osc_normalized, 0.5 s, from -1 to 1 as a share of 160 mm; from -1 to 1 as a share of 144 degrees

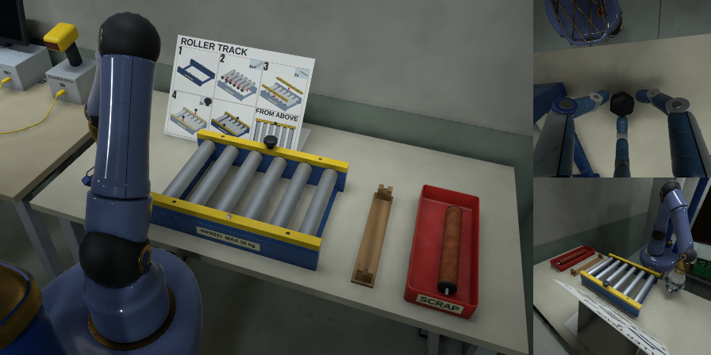R 371 232 30, -1 0 -100, 59 81 -1, 44, tips 0 -29 147, 27 15 147, -26 15 146. Base. Camera -332 -387 841, 72 24 -65, 33 -94 2

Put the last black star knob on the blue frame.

[0.002, 0.001, -0.027, 0.000, 0.000, 0.000, 0.75, 0.000, 0.048, 0.000, -0.035, -0.018, 0.000, 0.029, -0.015, 0.000, 0.000, 0.000, 0.000]
